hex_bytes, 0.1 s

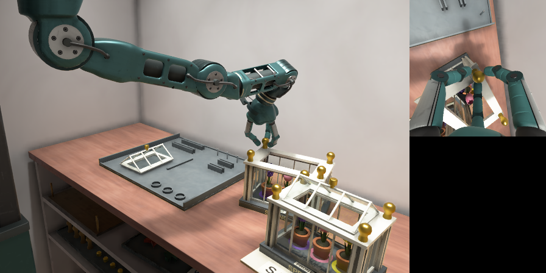R 209 387 1050, 20 93 29, 98 -22 3, 29, tips 0 -23 153, 20 11 152, -19 11 152. Base. Camera 573, 1 34 94, 100 -2 0

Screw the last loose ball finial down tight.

800800800800800800CFC8008107FA7F37F9800800800800800800800
